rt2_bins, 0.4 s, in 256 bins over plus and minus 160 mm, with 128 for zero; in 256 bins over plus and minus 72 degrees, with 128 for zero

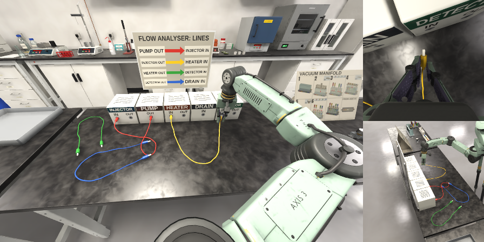R 804 -66 861, 14 1 -99, 1 -100 0, 12. Base. Head 14 39. Camera 239 20 1272, 75 18 -63, 24 -97 0

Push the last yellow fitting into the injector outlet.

0 102 209 144 134 109 134 255 128 128 128 128 128
